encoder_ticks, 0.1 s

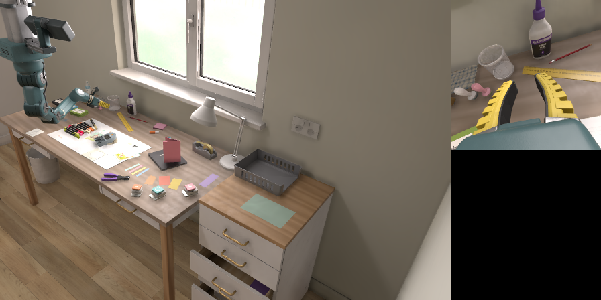R joints -127 -9 47 53 -42 -50 -126, -198 529 50, 1 83 -55, 100 -1 0, 38. Torso joints 349. Base. Camera 1763 -777 1048, -50 70 -51, 79 60 5
598,1942,2581,2654,1566,1483,612,38,349,0,0,2048

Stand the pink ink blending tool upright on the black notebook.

561,2014,2551,2594,1573,1519,601,37,349,0,0,2048
